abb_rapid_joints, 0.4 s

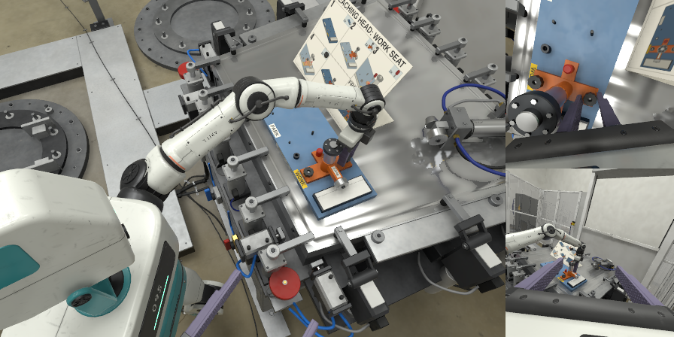R joints 63 32 -19 142 -109 69 24, 359 3 392, 45 89 -7, 89 -44 13, 128. L joints -60 142 15 48 -33 74 130, 548 515 56, -2 -1 -100, 56 83 -1, 36. Torso joints 311. Base. Camera 357 -86 939, -9 51 -86, 99 13 -3
T_ROB_R: MoveAbsJ [63.0,32.1,-19.0,142.2,-108.5,68.8,23.6], vmax, fine, tool0;
T_ROB_R: g_MoveTo 128.0;
T_ROB_L: MoveAbsJ [-59.5,142.3,14.8,47.6,-32.7,74.3,130.0], vmax, fine, tool0;
T_ROB_L: g_MoveTo 35.6;
Set_torso [310.8];
Set_base [0.0,0.0,0.0];

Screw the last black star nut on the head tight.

T_ROB_R: MoveAbsJ [63.0,32.1,-19.0,142.2,-108.5,68.9,23.7], vmax, fine, tool0;
T_ROB_L: MoveAbsJ [-59.4,143.6,11.1,47.3,-28.5,73.7,158.3], vmax, fine, tool0;
T_ROB_L: g_MoveTo 0.0;
